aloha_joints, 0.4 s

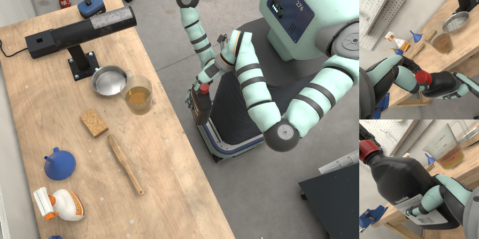R joints 61 21 -118 91 -32 -84 -110, 388 70 943, 21 98 0, 98 -21 -3, 51, tips 11 4 105, 17 66 105, 3 67 105. L joints 69 39 -67 129 92 -135 151, 385 64 1081, 0 0 -100, -99 -14 0, 31, tips 12 -17 104, 16 -61 105, 3 -61 105. Torso joints 370. Camera 664 433 1875, -18 -33 -93, -91 41 3
[1.198, 0.682, -1.173, 2.249, 1.604, -2.360, 2.641, 0.38, 0.012, -0.017, 0.104, 0.016, -0.061, 0.105, 0.003, -0.061, 0.105, 1.060, 0.368, -2.061, 1.584, -0.558, -1.474, -1.920, 0.63, 0.011, 0.004, 0.105, 0.017, 0.066, 0.105, 0.003, 0.067, 0.105, 0.370]

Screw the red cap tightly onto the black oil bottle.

[1.203, 0.682, -1.176, 2.250, 1.609, -2.359, 2.645, 0.20, 0.016, -0.056, 0.087, 0.017, -0.035, 0.095, 0.004, -0.047, 0.100, 1.060, 0.368, -2.060, 1.586, -0.558, -1.475, -1.921, 0.44, 0.017, 0.047, 0.095, 0.017, 0.038, 0.096, 0.004, 0.052, 0.101, 0.370]
